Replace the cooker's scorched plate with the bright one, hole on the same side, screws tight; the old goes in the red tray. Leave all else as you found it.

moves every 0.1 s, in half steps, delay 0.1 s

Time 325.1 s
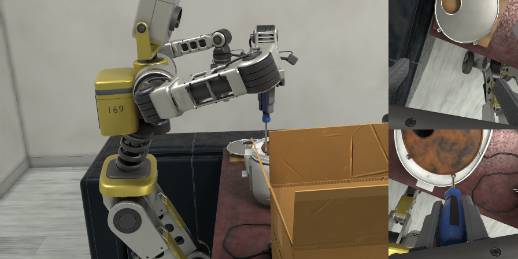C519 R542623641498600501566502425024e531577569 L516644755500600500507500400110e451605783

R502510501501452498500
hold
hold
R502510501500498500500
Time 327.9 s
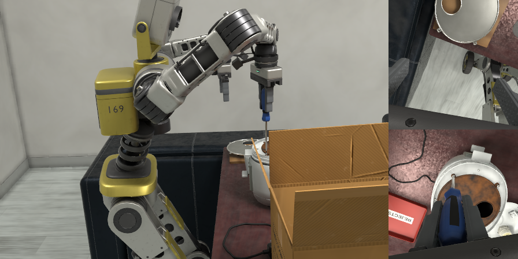C519 R542623641497600498486501599024e519551577 L516644755500600500507500400110e451605783

R499498502496612499500
R501500503497612497500e473464525
R501500503497614497500
R501500503497612497500e481478519
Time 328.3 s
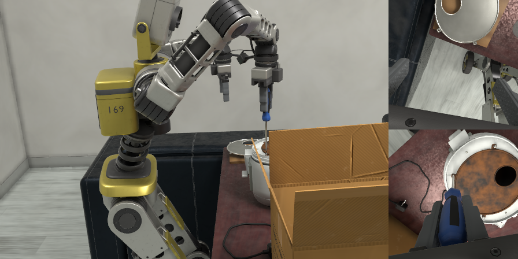C519 R542623642498600498556503583024e515545580 L516644755500600500507500400110e451605783

R502500501496600499500
R501502498498582499500
R500502500498548499500
R500504500
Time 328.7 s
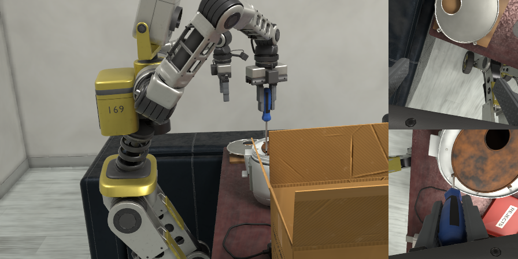C519 R542623642497600498596503528024e510540585 L516644755500600500507500400110e451605783

R500508500500502500500
R500510500
hold
hold
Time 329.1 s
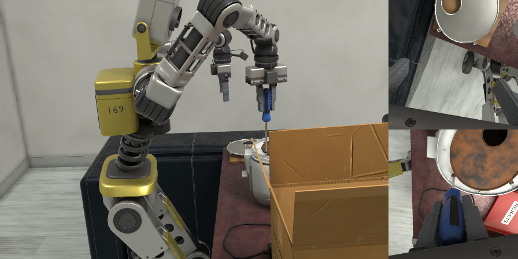C519 R542623642497600498596503527024e511540586 L515644755500600500507500400110e451605783

R500502500
R500496500
R500498500
R499502502
R500508500
